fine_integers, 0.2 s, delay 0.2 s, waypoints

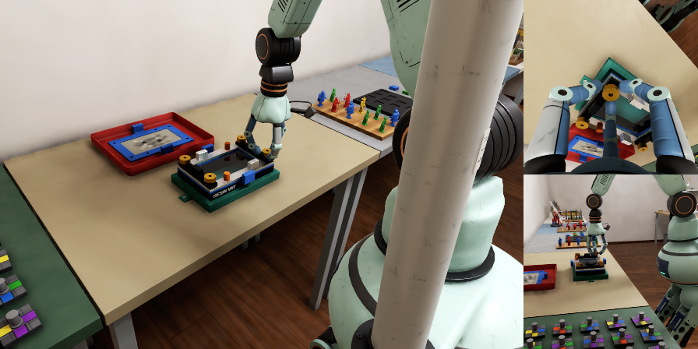R 380 -84 79, 0 0 -100, -11 99 0, 30, tips 0 -23 147, 19 11 146, -20 12 147. Base. Camera -133 478 509, 57 -61 -55, -69 -72 8
37968,-8419,7887,1725,-31364,-39,2993,0,-2298,14680,1948,1147,14605,-2020,1163,14684,0,0,0

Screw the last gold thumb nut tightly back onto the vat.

37956,-8453,7828,15619,-27218,93,2980,0,-2294,14684,1983,1158,14618,-2045,1187,14696,-74,-12,1
